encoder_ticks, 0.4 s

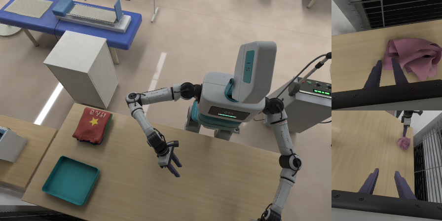R joints 66 72 -53 116 -77 68 -53, 467 -209 1029, 31 56 -77, 94 -5 34, 51. L joints 68 29 -76 49 -113 51 18, 725 275 800, 49 -8 -87, -8 -100 5, 31. Torso joints 354. Base. Camera 664 -266 2100, -45 -7 -89, -20 98 2
2804,2863,1444,3363,1173,2827,1447,51,2826,2377,1188,2608,759,2628,2257,31,354,0,0,2048

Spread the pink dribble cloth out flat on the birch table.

2804,2862,1444,3362,1173,2828,1447,51,2824,2371,1181,2604,746,2624,2272,31,354,0,0,2048
